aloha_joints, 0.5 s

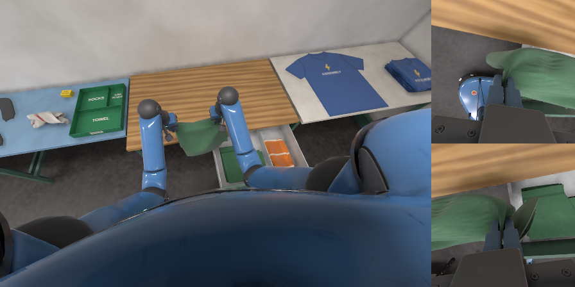R joints -12 13 113 6 -112 15, 516 -99 437, 21 13 -97, -1 -99 -13, 8. L joints -10 12 113 8 -112 15, 516 115 435, 20 -18 -96, 0 -98 18, 7. Torso joints 819. Base. Camera 94 0 1083, 42 -9 -90, -20 -98 1
[-0.179, 0.216, 1.977, 0.144, -1.951, 0.264, 0.07, -0.203, 0.222, 1.975, 0.096, -1.960, 0.269, 0.08, 0.819, 0.000, 0.000, 0.000]

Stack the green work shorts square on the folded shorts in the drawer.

[-0.174, 0.218, 1.973, 0.143, -1.950, 0.261, 0.06, -0.206, 0.226, 1.969, 0.093, -1.961, 0.271, 0.04, 0.819, -0.001, -0.109, -0.001]
